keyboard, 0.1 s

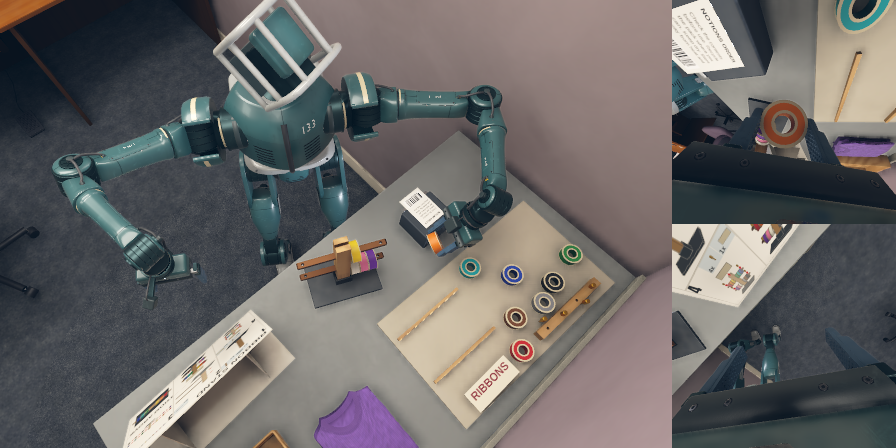R -397 1052 320, 0 100 0, -98 0 -19, 110. L 259 1120 451, -49 86 -14, 29 0 -96, 58. Base. Camera 1274, -1 91 41, 100 1 0

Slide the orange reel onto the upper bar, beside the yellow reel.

L> a17 r6 k1 j4 x6
